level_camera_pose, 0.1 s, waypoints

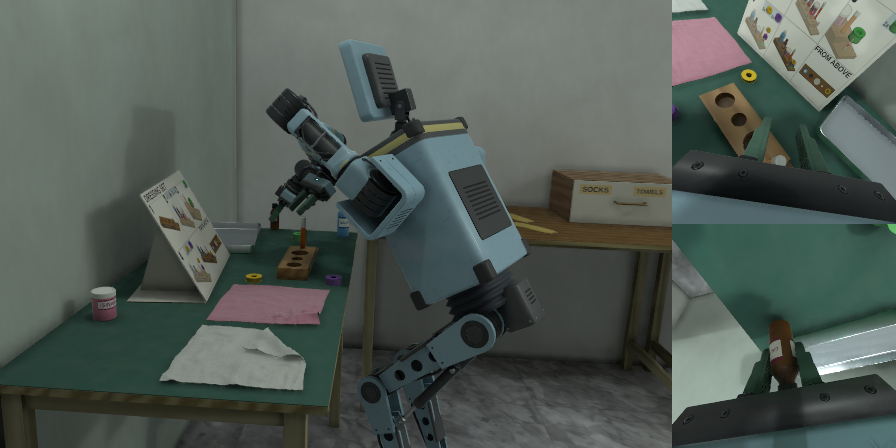R -215 478 2193, -56 83 4, -7 0 -100, 30. L -108 371 1828, -64 65 -40, -60 -10 80, 35. Base. Camera 1316, 1 22 98, 100 -3 0
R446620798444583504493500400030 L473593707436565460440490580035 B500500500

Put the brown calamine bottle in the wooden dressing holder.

R451611779444583497506500400022 L466592699450578463425483564035 B501500500
